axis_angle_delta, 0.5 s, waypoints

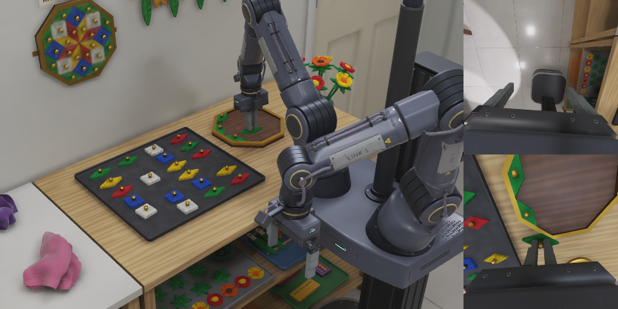R -35 -583 89, 0 6 -100, -100 4 0, 11. L 422 140 280, 0 0 -100, 0 -100 0, 110. Base. Camera 1110 868 1189, -49 -67 -55, -81 59 0

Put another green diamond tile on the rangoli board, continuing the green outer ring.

right position: -3.8 -0.4 -2.3; rotation: 0.02 0.01 -1.00 3.0; gripper: 0.8
left position: 0.0 0.0 0.0
base: 0.0 0.0 0.0
